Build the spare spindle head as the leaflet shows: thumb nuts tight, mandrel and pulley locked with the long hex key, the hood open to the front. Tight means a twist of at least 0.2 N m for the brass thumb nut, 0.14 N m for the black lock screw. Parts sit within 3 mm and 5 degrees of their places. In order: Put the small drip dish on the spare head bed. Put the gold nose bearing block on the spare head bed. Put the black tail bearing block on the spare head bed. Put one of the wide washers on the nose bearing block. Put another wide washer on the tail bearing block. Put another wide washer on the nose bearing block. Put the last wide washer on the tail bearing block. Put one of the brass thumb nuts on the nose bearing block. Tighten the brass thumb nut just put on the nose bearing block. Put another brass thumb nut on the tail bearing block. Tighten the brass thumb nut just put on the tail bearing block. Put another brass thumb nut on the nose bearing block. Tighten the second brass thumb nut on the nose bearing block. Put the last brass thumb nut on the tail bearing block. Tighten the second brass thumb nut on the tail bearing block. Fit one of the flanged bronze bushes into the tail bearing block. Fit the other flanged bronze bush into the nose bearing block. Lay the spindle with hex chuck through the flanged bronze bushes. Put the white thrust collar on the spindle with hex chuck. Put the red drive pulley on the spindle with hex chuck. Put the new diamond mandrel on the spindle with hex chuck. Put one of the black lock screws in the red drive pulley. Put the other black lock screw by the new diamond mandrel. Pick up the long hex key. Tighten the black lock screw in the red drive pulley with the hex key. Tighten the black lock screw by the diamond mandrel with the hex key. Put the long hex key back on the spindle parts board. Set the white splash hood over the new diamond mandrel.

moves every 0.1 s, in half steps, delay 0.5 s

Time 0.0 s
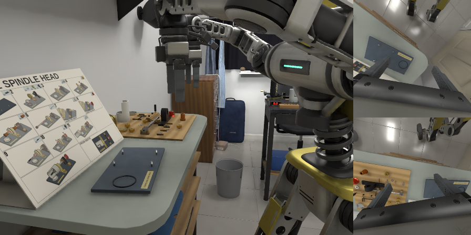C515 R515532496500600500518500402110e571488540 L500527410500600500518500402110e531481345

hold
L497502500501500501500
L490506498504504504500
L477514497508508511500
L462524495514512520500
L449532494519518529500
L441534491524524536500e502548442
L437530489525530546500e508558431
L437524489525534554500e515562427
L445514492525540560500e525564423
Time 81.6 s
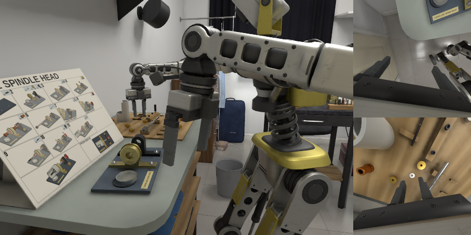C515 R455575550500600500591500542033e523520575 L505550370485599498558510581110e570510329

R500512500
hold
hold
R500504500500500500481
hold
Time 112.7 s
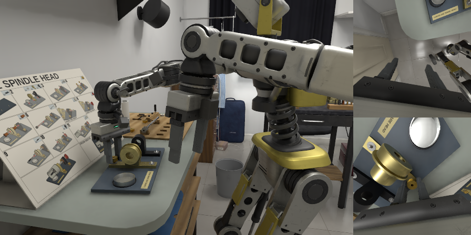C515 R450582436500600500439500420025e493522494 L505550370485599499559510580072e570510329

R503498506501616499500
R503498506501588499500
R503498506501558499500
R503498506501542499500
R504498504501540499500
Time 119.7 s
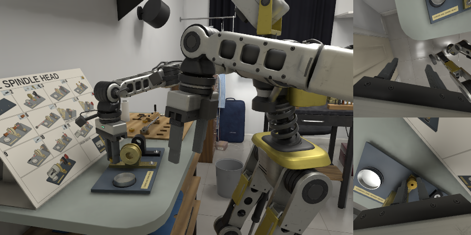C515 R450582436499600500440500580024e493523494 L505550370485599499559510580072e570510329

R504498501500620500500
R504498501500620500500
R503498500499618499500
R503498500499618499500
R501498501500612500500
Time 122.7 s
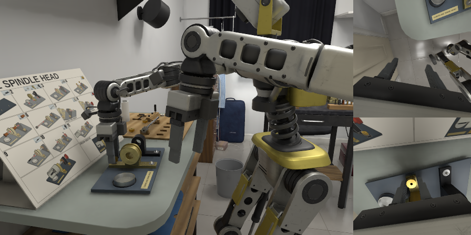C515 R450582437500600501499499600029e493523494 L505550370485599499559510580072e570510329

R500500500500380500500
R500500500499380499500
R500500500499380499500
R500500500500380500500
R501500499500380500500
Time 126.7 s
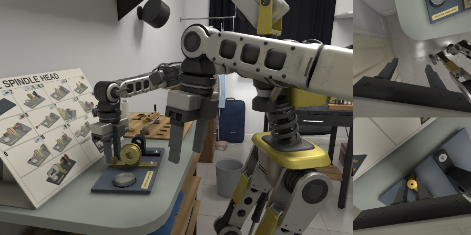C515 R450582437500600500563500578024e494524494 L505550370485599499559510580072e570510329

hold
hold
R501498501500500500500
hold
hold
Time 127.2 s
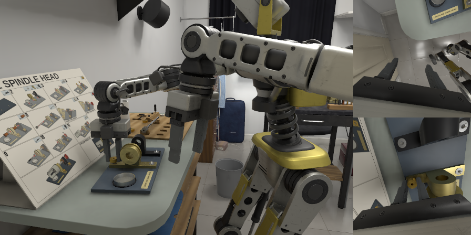C515 R450582437500600500600500491024e494526494 L505550370485599499559510580072e570510329

R500500500500500500500
hold
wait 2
R501498501500450500510
R501498501500400500505
R506500500500380497500
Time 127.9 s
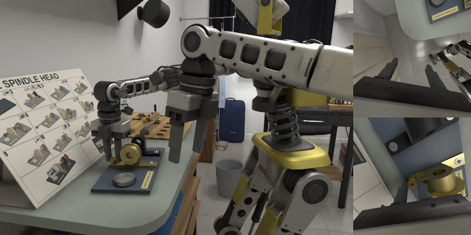C515 R450582437500600500595500470024e494526494 L505550370485599499559510580072e570510329

R500498500500380500500
R499500499500380500500
R500500500500380500500
R500500500500380500500
R499500501500380500500
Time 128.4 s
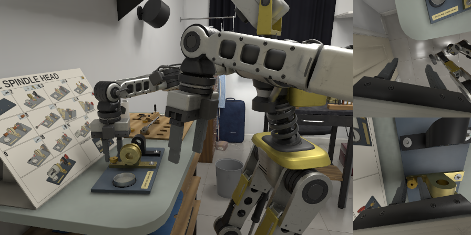C515 R450582437500600500599500515029e494525494 L505550370485599499559510580072e570510329

R500500500499382499500
R500498500500382500500
R500500500500380500500
R500500500500380500500
R500500500500380500500
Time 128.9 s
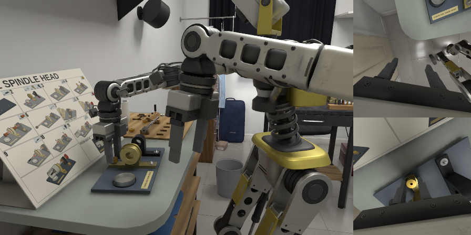C515 R450582437500600501531500595029e493523494 L505550370485599499559510580072e570510329

R500500500500380500500
R500500500499380499500
R500500500500380500500
R500500500500380500500
R500500500500380500500
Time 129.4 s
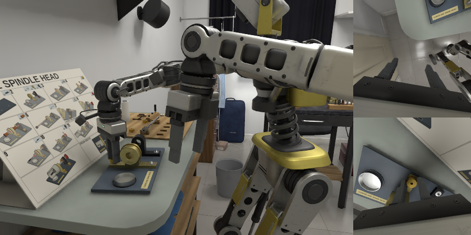C515 R450582437500600500430500572029e493522494 L505550370485599499559510580072e570510329

R500500500500382500500
R500500500500382500500
R500500500500380500500
R500500500500380500500
R500500500501380499500
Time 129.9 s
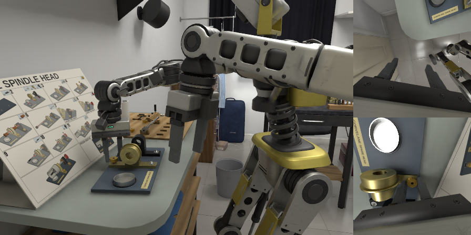C515 R450582437500600500405500470029e493521495 L505550370485599499559510580072e570510329

R500500500501380499500
R501500499500380500500
R500498500499388499500
R500500500500430500500
R500500500500482500488
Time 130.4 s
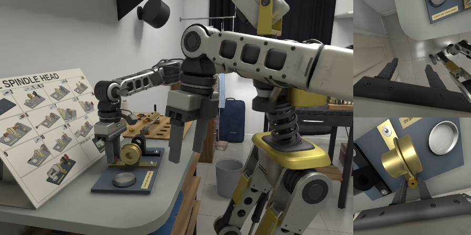C515 R450582437500600500482500402029e493520495 L505550370485599499559510580072e570510329

R500500500500544500500
R499500501500592500500
R499500501500616500500
R499500501500620500500e500508500
R499500501500620500490
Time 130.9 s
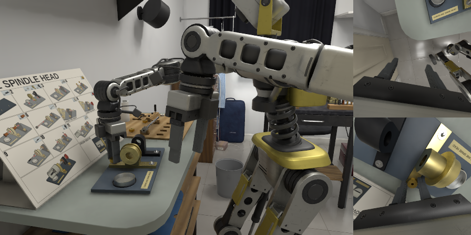C515 R450582437500600500563500422028e493519494 L505550370485599499559510580072e570510329

R500500503500620500500
R500500503500620500500
R500500503500620500500
R500500503500620500500
R500500503501620499500
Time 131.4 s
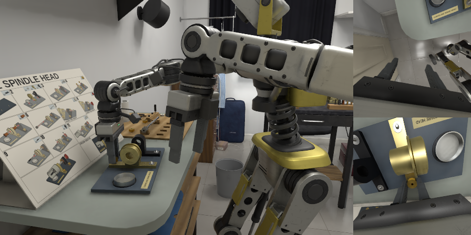C515 R450582436500600500480500402024e493520494 L505550370485599499559510580072e570510329

R501498504501620499500
R501498504501620499500
R501498504501620499500
R501498504501620499500
R501498504501620499500
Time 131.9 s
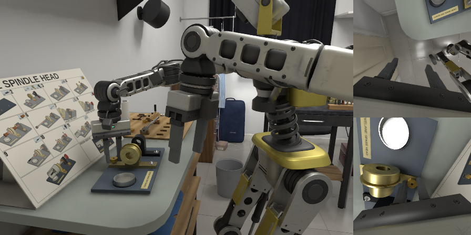C515 R450582436500600499404500473024e493521494 L505550370485599499559510580072e570510329

R501498504501620499500
R503498503501620499500e503510497
R503498503501620499500
R503498503500620500500
R503498503500620500500
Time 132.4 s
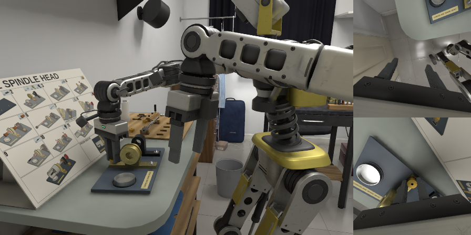C515 R450582436500600500432500573024e493522494 L505550370485599499559510580072e570511329

R503498503501620499500
R503498503500618500500
R501498501500618500500
R501498501500620500500
R501498501500620500500
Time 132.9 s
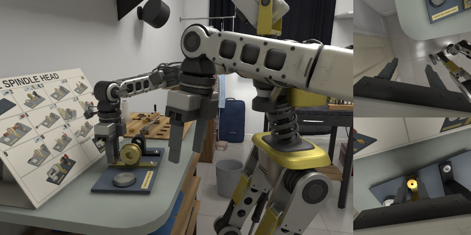C515 R450582437500600500534500594024e493523494 L505550370485599499559510580072e570510329

R501498501500612500500
R501498501500572500500
R501498501500528500500
hold
hold
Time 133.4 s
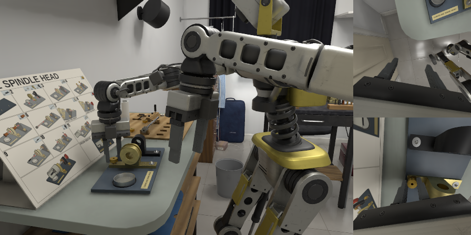C515 R450582437500600500599500513024e494525494 L505550370485599499559510580072e570510329

R500498500500454500510
R500498500500406500505
R500498500500384500500
R500500500500384500500
R500500500499384499500
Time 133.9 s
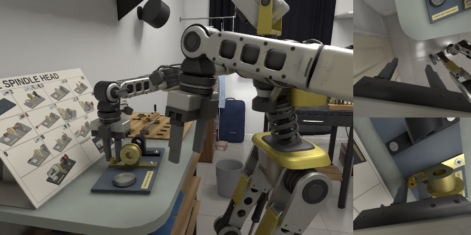C515 R450582437500600500596500471024e494525494 L505550370485599499559510580072e570510329

R500500500500384500500
R500500500500384500500
R500500500500384500500
R500500500500384500500
R500500500500384500500
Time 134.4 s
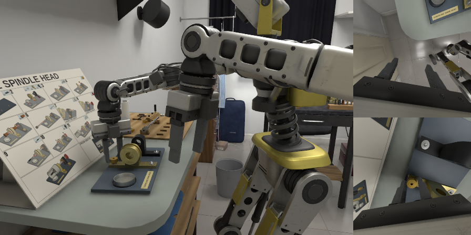C515 R450582437500600500584500554029e494524494 L505550370485599499559510580072e570510329

R500500500500384500500
R500500500500382500500
R500500500500382500500
R500500500499392499500
R500500500500432500500
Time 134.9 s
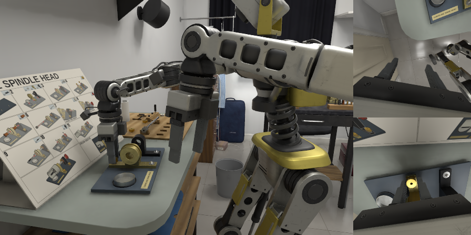C515 R450582437500600500493500600029e493523494 L505550370485599499559510580072e570510329

R500500500500482500487
R500500500500542500500
R500498500500592500500
R500500500500614500500
R497500500500618500500e503510497
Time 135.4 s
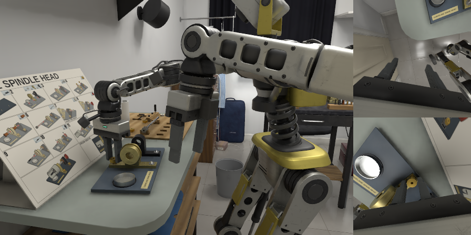C515 R450582437500600500412500548029e493521495 L505550370485599499559510580072e570510329

R499500501500618500490
R499500501500616500490
R499500501501590501500
R500500503503560500500
R500500503501544499500
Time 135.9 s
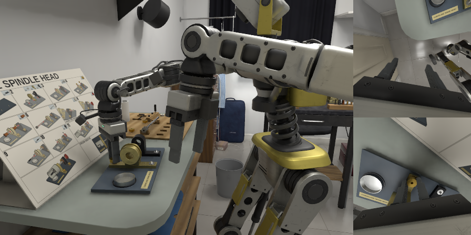C515 R450582437500600500453500588024e493522495 L505550370485599499559510580072e570510329

R500500500500484500500
hold
hold
hold
hold
